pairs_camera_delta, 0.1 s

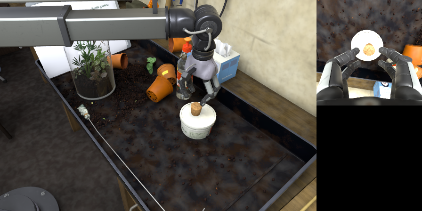R 127 -33 811, 2 72 69, -78 -42 46, 44, tips 19 -30 147, 18 30 147, -18 30 147, -18 -30 147. Camera 696, -1 -73 -69

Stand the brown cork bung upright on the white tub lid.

position x=+0 y=-21 z=-19 thumb thumb_x=+0 thumb_y=+0 thumb_z=+0 index index_x=+0 index_y=+0 index_z=+0 middle middle_x=+0 middle_y=+0 middle_z=+0 ring ring_x=+0 ring_y=+0 ring_z=+0
